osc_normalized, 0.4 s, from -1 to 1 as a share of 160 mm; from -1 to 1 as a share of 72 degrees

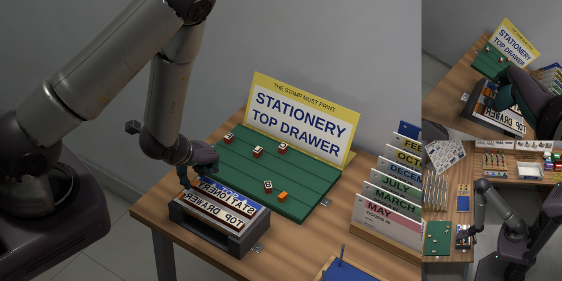R 416 37 73, 0 0 -100, 97 23 0, 19, tips 15 23 124, 15 70 126, 6 44 74, -10 40 66, -21 39 60. Base. Camera -167 -778 1087, 46 59 -67, 77 -63 -3

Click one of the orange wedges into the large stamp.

[0.002, 0.003, -0.036, -0.001, 0.001, 0.002, 0.60, 0.000, 0.000, 0.000, 0.000, 0.000, 0.000, 0.000, 0.000, 0.000, 0.000, 0.000, 0.000, 0.000, 0.000, 0.000, 0.000, 0.000, 0.000]
